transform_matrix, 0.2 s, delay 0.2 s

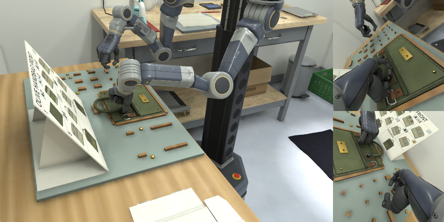R 400 -274 72, -1 0 -100, 96 26 0, 11, tips 17 28 106, 18 66 108, 6 43 74, -10 40 66, -22 39 59. L 512 -28 23, -1 0 -100, 34 94 -1, 3, tips 7 -34 107, 29 -59 108, 7 -45 70, -10 -42 62, -22 -41 56. Base. Camera 1077 735 640, -60 -58 -55, -72 70 4
right matrix: -0.263 0.965 -0.005 0.400 0.965 0.263 0.000 -0.274 0.001 -0.005 -1.000 0.072; gripper: 0.011; thumb: 0.017 0.028 0.106; index: 0.018 0.066 0.108; middle: 0.006 0.043 0.074; ring: -0.010 0.040 0.066; little: -0.022 0.039 0.059
left matrix: -0.939 0.343 -0.006 0.512 0.343 0.939 -0.004 -0.028 0.004 -0.006 -1.000 0.023; gripper: 0.003; thumb: 0.007 -0.034 0.107; index: 0.029 -0.059 0.108; middle: 0.007 -0.045 0.070; ring: -0.010 -0.042 0.062; little: -0.022 -0.041 0.056
base: 0.000 0.000 0.000

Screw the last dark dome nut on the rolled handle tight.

right thumb: 0.017 0.028 0.107; ring: -0.010 0.040 0.065; little: -0.022 0.039 0.060
left matrix: -0.939 0.343 -0.006 0.512 0.343 0.939 -0.004 -0.029 0.005 -0.006 -1.000 0.023; gripper: 0.010; thumb: 0.020 -0.030 0.106; index: 0.018 -0.065 0.108; middle: 0.007 -0.045 0.069; ring: -0.010 -0.042 0.061; little: -0.022 -0.041 0.055
